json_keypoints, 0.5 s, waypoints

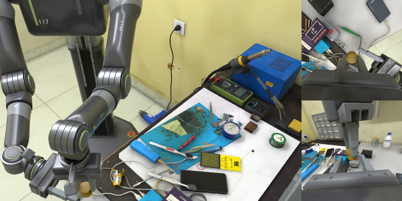R 651 110 149, 35 92 -17, 94 -35 0, 56. L 659 129 175, 0 0 -100, 2 -100 0, 32. Camera 1022 301 836, -72 1 -69, 1 100 0
{"right": {"points": [609.5, -0.9, 169.7, 616.1, 123.2, 149.5, 686.7, 96.4, 149.4]}, "left": {"points": [659.1, 129.0, 295.2, 660.1, 103.0, 175.2, 658.8, 154.6, 175.1]}}

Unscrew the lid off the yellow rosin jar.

{"right": {"points": [617.3, 18.1, 166.3, 624.2, 142.0, 145.9, 694.8, 115.0, 145.9]}, "left": {"points": [658.7, 128.4, 295.5, 659.2, 118.2, 175.6, 658.8, 138.2, 175.5]}}
